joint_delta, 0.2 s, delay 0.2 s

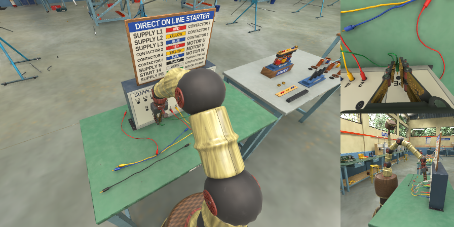R joints 5 11 32 88 3 39 -11, 647 -45 84, 18 1 -98, -7 100 0, 12. Torso joints 170. Base. Head -25 46. Camera 51 157 803, 62 -30 -72, -43 -90 0

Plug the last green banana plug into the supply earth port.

R499505498494500501501494 B500500500
